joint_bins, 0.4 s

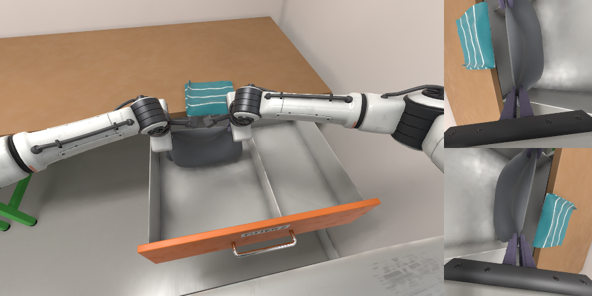R joints 69 32 -89 92 40 -67 -19, 603 -139 812, 54 -1 -84, 84 -1 54, 7. L joints 70 20 -90 84 40 -69 -17, 612 69 813, 55 0 -84, -84 1 -55, 8. Torso joints 360. Base. Head -11 53. Camera 143 -15 1321, 59 -12 -80, -20 -98 0

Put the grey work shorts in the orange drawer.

118 131 119 137 123 128 140 9 115 133 123 139 123 128 136 9 129 128 128 128 128 128
